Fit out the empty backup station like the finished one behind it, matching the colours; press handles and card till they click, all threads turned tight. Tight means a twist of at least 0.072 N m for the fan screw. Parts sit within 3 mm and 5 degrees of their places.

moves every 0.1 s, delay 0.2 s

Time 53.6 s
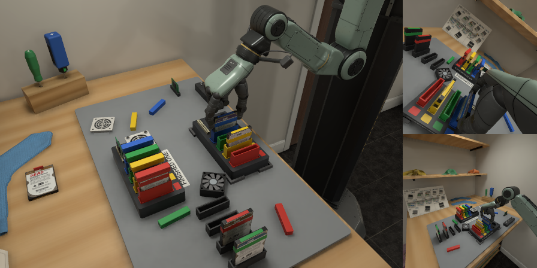C540 R516633423501600498411500454042t520515649i520598650m508554576r487552567e609617475

R501500500t502518498i501482498
R501501500t501508500i500492500
Rt499500500i501500500
Rt500499500i501500500
Ri501501500
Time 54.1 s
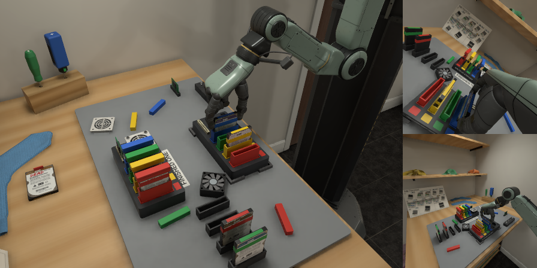C540 R516633423501600498411500454043t520514649i519598650m508554576r487552567e609617475

R500500500t500499500
R500495500t500498500i500501500
R500489499t500494500i500505500m500499502r500499502
R500483493t499491500i499510500m500499506r500498506
R500480483t499490500i499511500m500500507
R500482463t500491500i500509500m500500507r500499506
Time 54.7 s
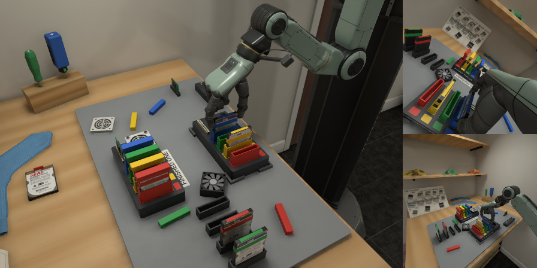C540 R516631423501600498411500454048t520511649i520601650m508554576r487552567e608617475

R500486445501500500500m500500507r500499506
R501490436m500499506r500499506
R502493434r500499504
R502495435m500499502
R501497435
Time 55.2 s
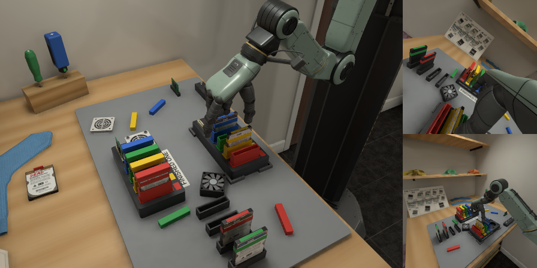C540 R517623397501600499411500455066t520498649i520614650m508553588r487549578e593614460

R501499435500500501500m500500501r500500501
R501501435
R501504438500499500500
R501507444
R501509460
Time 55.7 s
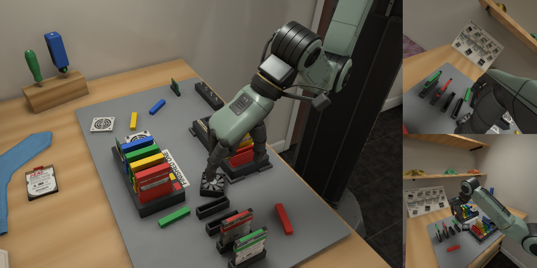C540 R517622365500600500411501455066t520498649i520614650m508552589r487548580e585608442

R500510477499500501500
R499507491
hold
hold
hold
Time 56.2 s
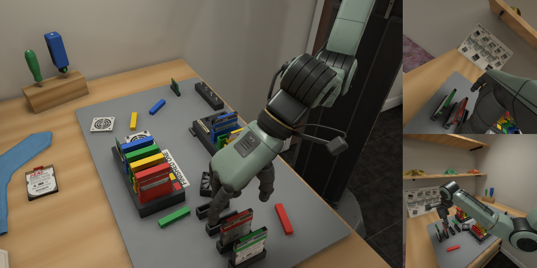C540 R518626346500600501411501454066t520498649i520614650m508553590r487549580e583603431

hold
R500506500t500503500i500498500
R500513500t500504500i500496500
R500517500t500504500
R500518500t500504500i500497500
